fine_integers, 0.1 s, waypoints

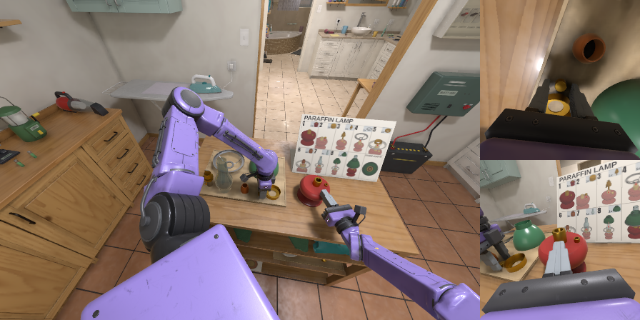R 581 188 110, 40 91 -8, 91 -40 0, 0. L 414 372 30, 0 0 -100, 50 87 0, 40. Base. Head 57 46. Camera 94 67 687, 38 58 -72, 83 -55 0
58083,18807,10993,-15843,-10295,-14530,0,41435,37193,3024,8138,30341,30,3984,0,0,0,9881,8007

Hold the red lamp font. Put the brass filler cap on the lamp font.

58141,18761,10840,-15899,-10318,-14483,24,41496,37237,3050,8052,30335,20,263,88,0,-8,9845,8000
